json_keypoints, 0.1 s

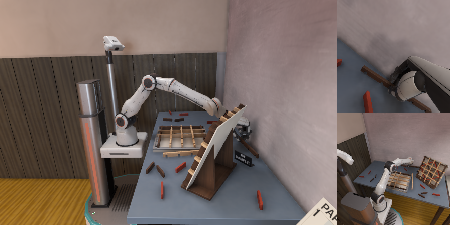R 827 -182 44, 23 3 -97, 97 10 24, 5, tips 21 53 176, 34 79 178, 9 79 177, -14 57 89, -30 57 80. Base. Camera 428 -1278 554, -4 96 -29, 100 3 -3
{"arm": {"points": [799.2, -185.0, 160.7, 815.5, -183.0, 41.2, 839.2, -180.6, 47.0], "thumb": [21.1, 53.2, 176.3], "index": [33.6, 78.8, 178.2], "middle": [8.5, 79.3, 177.3], "ring": [-13.8, 57.3, 89.1], "little": [-29.9, 56.6, 79.8]}, "base": [0.0, 0.0, 0.000]}

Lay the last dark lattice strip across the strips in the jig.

{"arm": {"points": [794.8, -177.3, 207.0, 813.2, -176.0, 88.0, 832.6, -175.0, 92.7], "thumb": [24.2, 79.9, 165.9], "index": [30.8, 65.0, 173.2], "middle": [7.9, 67.6, 171.7], "ring": [-13.8, 57.3, 85.1], "little": [-28.9, 57.6, 76.8]}}
